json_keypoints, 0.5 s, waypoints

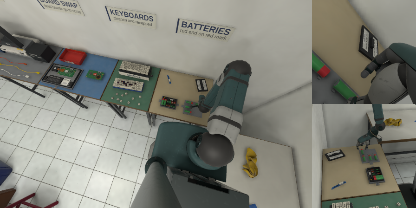R 489 -79 52, 7 -16 -98, 100 -1 7, 26, tips 15 18 124, 15 76 125, 6 44 74. Camera -5 187 1040, 36 9 -93, 25 -97 0
{"arm": {"points": [480.5, -60.3, 169.9, 466.0, -79.1, 50.0, 512.1, -79.5, 53.5], "thumb": [14.7, 18.4, 124.4], "index": [15.1, 75.6, 125.5], "middle": [5.9, 43.8, 74.0]}}

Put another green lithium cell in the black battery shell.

{"arm": {"points": [478.7, -62.1, 168.1, 466.9, -84.0, 48.6, 511.3, -83.6, 52.4], "thumb": [14.7, 21.2, 124.4], "index": [15.1, 73.0, 125.5], "middle": [5.8, 43.6, 73.6]}}
